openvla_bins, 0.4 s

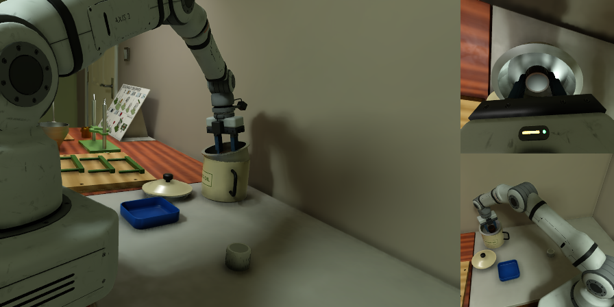R -8 7 1083, 8 97 23, 80 7 -60, 46. Base. Camera 370, 8 -97 -22

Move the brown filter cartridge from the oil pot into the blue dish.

128 127 127 127 126 135 84 128 128 128
